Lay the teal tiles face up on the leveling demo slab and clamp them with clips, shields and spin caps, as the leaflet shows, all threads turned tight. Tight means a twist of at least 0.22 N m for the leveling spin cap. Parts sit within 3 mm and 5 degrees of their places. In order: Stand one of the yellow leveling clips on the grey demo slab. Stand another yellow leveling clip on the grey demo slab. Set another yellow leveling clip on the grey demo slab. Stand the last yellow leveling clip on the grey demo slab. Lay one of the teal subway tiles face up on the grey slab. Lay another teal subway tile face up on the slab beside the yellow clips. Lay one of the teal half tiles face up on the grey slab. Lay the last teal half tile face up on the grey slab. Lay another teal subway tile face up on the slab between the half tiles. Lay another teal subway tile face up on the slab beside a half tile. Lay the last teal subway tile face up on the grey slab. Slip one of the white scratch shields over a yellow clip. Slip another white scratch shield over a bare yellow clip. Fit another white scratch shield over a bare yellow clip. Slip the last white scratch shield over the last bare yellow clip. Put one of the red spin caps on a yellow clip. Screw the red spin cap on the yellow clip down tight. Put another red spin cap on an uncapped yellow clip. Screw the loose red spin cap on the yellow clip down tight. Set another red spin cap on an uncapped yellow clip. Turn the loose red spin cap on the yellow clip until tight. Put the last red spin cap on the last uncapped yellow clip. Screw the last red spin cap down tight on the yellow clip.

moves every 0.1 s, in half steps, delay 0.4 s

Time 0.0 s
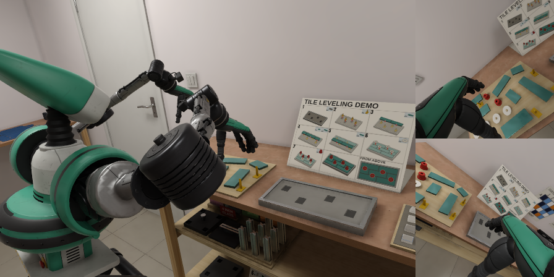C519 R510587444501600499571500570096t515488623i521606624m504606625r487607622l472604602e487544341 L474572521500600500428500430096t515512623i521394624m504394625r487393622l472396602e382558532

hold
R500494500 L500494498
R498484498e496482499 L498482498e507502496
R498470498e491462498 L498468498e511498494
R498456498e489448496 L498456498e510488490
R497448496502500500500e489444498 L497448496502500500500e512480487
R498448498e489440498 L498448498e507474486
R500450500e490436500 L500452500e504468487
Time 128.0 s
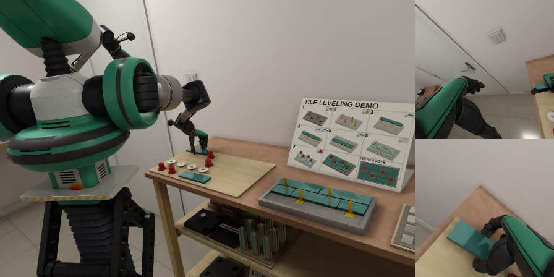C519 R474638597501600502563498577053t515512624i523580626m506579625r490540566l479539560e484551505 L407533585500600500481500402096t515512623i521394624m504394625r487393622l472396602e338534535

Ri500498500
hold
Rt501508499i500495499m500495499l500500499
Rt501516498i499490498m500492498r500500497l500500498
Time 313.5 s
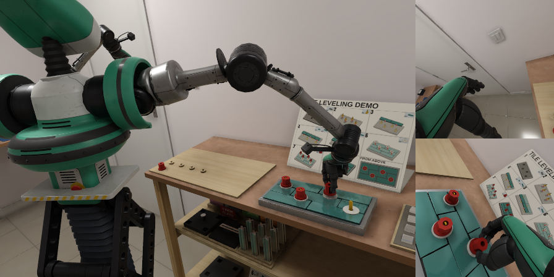C519 R585626449501600499514501599023t515527624i524566626m506564625r490540566l479539560e522523424 L408533585500600500481500402096t515512623i521394624m504394625r487393622l472396602e338534535

R497500496500570498500i498488497m500493497r500500497l501500497
R498500498500562498500t505519494i498487496m499492497r500500497
R498500498500558500500t505514496i498489497m499495498l500500497
R496500499498554502500t505512497i498490497m500496499r499500497e475534434
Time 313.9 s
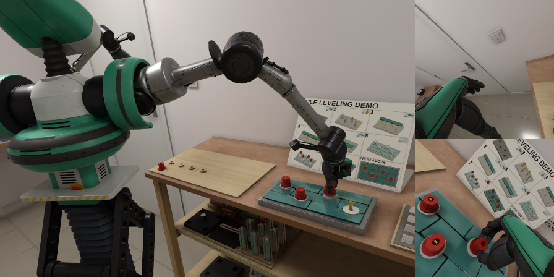C519 R585626449501600499557500582019t513529624i524564625m506561624r491540564l479539558e520516419 L408533585500600500481500402096t515512623i521394624m504394625r487393622l472396602e338534535

R496500499498552500500t505511497m500497499l500500498e479538447
R496502499500550500500t504513497m500496499r500501497l500501498
R496502501500560500500
R496504501498582500500t504515496i498488497m500495498r500501498
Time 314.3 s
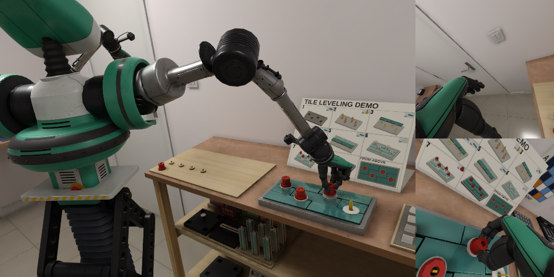C519 R584626448501600499587499550018t513529624i524564626m506561624r491540561l479539555e515515409 L408533585500600500481500402096t515512623i521394624m504394625r487393622l472396602e338534535

R496504503498602500500t504514496r499501499l500501499
R496504503498612500500t504513496i499489497
R498504502498616500500t504512497i499490497m500496498r500501499l500501499
R499504504498616500500t504511497r500501499l500501499
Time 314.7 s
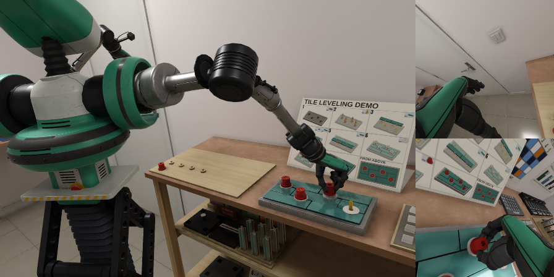C519 R583627448500600499599500511019t514529624i524565626m506561624r491541558l479540552e512522401 L408533585500600500481500402096t515512623i521394624m504394625r487393622l472396602e338534535

R499504504498614500500m500497499
R501504506498614500500t504511497r500502499
R501504506498616500500t504512497
R503504504498616500500m500496499
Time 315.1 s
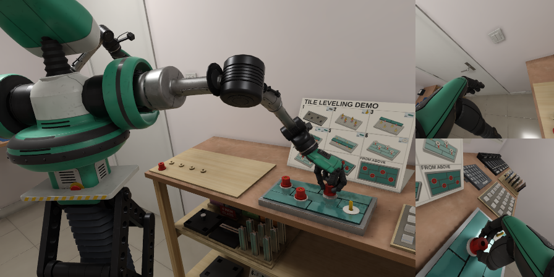C519 R583627448500600499578500438019t514529624i525564626m506561624r490541557l478541551e517529409 L407533585500600500481500402096t515512623i521394624m504394625r487393622l472396602e338534535

R502502502498600500500t503508498i499494498m500498499
R502502502498562500500t500501500i500499500m500499500r500499500
R502500500500526498500t500499500i500501500m500501500
R502498498500502498500t500498500i500502500m500502500
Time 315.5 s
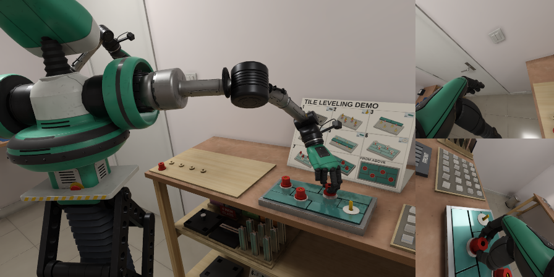C519 R583627449500600499509499400019t514529624i525564626m506561624r490543556l478542551e524534427 L407533585501600500481500402096t515512623i521394624m504394625r487393622l472396602e338534535

R504498497500494500500t501498500i500502500m500503500
Rt501498500i500503500m500503500
Rt501495500i500506500m500507500r500499502l500499502
Ri499505500m500507501r500498506l500499503
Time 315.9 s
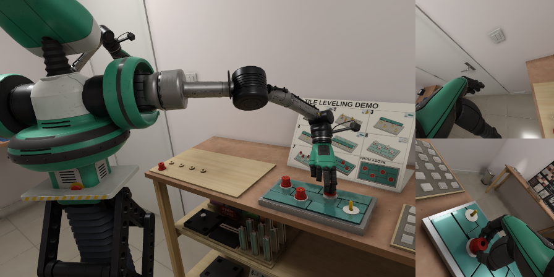C519 R583626450500600499471499404021t513527624i525565626m506562624r490542556l478542551e525539440 L408533585500600500481500402096t515512623i521394624m504394625r487393622l472396602e338534535

R500500500r500500505l501498506
R500500500500492498500m500503501r500499503l500500504
R500500498502454498500r500500502l500500502
R499498496502410500500r500500502l500500502
